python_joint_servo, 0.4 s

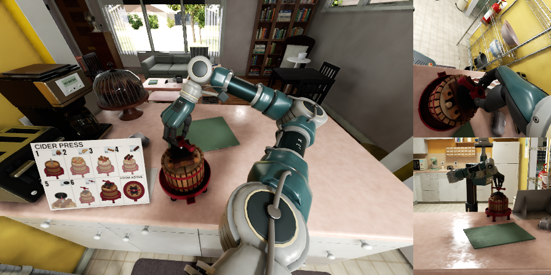R joints 95 100 -75 115 129 -84 -63, 347 -338 272, 14 0 -99, 17 99 2, 25, tips 14 25 124, 24 65 126, 7 65 125, -10 43 56, -22 42 51. Torso joints 767. Base. Head -61 41. Camera 91 -78 589, 37 -65 -66, -87 -49 0
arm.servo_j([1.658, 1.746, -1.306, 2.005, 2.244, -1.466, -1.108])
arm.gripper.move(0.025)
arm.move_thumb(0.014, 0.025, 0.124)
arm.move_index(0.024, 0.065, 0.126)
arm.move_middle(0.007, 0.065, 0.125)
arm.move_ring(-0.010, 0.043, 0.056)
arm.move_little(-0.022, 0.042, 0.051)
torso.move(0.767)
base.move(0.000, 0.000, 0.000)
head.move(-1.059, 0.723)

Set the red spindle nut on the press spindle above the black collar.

arm.servo_j([1.657, 1.748, -1.307, 2.008, 2.239, -1.464, -1.108])
arm.move_thumb(0.015, 0.024, 0.124)
arm.move_index(0.024, 0.066, 0.126)
arm.move_middle(0.007, 0.066, 0.125)
